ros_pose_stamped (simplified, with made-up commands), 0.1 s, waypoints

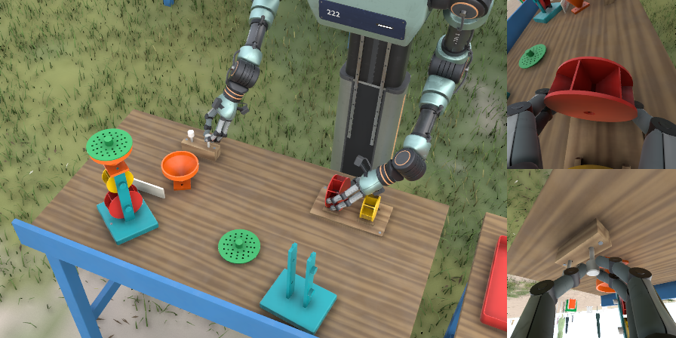R 258 -398 846, 44 -33 -84, 59 81 0, 11, tips 0 -14 145, 12 14 146, -12 14 147. L 284 47 812, 26 -71 -65, -94 -5 -32, 79, tips 0 49 145, 12 -47 146, -12 -48 146. Base. Camera 1436 380 2153, -61 -32 -72, -46 89 -1
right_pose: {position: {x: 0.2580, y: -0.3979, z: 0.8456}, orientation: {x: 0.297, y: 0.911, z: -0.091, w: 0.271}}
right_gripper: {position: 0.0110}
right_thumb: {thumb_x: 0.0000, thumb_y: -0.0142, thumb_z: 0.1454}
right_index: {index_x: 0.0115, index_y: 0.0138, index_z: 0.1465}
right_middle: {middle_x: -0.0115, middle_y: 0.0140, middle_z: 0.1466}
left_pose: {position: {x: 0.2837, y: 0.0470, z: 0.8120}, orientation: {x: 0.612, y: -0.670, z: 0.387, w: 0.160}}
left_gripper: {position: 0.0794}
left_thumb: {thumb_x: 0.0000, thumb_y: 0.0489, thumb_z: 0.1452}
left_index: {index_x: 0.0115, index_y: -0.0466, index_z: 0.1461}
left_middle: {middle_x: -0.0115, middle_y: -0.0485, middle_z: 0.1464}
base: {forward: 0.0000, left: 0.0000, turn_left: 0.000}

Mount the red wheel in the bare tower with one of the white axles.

right_pose: {position: {x: 0.2639, y: -0.3905, z: 0.8950}, orientation: {x: 0.296, y: 0.912, z: -0.094, w: 0.268}}
right_gripper: {position: 0.0000}
right_thumb: {thumb_x: 0.0000, thumb_y: -0.0012, thumb_z: 0.1401}
right_index: {index_x: 0.0115, index_y: 0.0044, index_z: 0.1432}
right_middle: {middle_x: -0.0115, middle_y: 0.0045, middle_z: 0.1432}
left_pose: {position: {x: 0.2963, y: 0.0498, z: 0.8633}, orientation: {x: 0.609, y: -0.671, z: 0.390, w: 0.163}}
left_gripper: {position: 0.0656}
left_thumb: {thumb_x: 0.0000, thumb_y: 0.0384, thumb_z: 0.1454}
left_index: {index_x: 0.0115, index_y: -0.0404, index_z: 0.1463}
left_middle: {middle_x: -0.0115, middle_y: -0.0333, middle_z: 0.1456}
base: {forward: -0.0002, left: -0.0004, turn_left: 0.000}
